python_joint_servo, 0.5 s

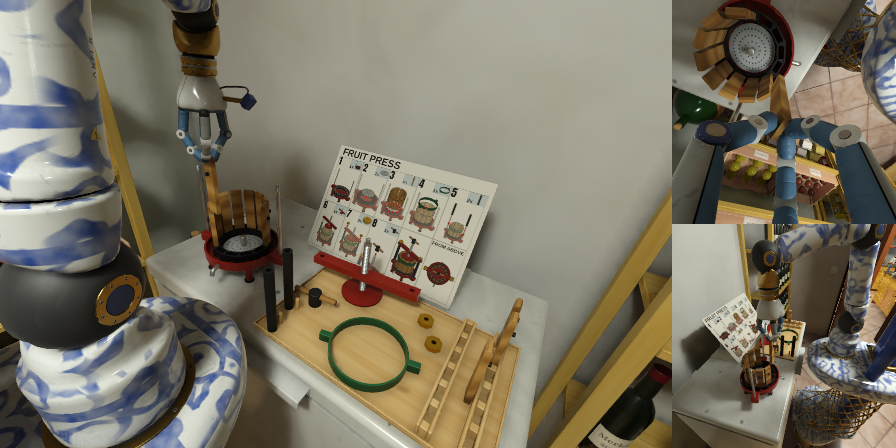R joints -19 7 18 102 1 73 -143, 366 231 303, -7 2 -100, -100 2 7, 6, tips 0 -15 146, 6 6 143, -6 6 143. Torso joints 586. Base. Camera 9 -330 514, 72 48 -50, 58 -81 5
arm.servo_j([-0.325, 0.128, 0.309, 1.785, 0.022, 1.279, -2.496])
arm.gripper.move(0.006)
arm.move_thumb(0.000, -0.015, 0.146)
arm.move_index(0.006, 0.006, 0.143)
arm.move_middle(-0.006, 0.006, 0.143)
torso.move(0.586)
base.move(0.000, 0.000, 0.000)

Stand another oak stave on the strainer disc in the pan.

arm.servo_j([-0.331, 0.219, 0.312, 1.953, -0.009, 1.023, -2.480])
arm.gripper.move(0.000)
arm.move_thumb(0.000, -0.001, 0.139)
arm.move_index(-0.003, -0.002, 0.136)
arm.move_middle(0.004, -0.002, 0.136)
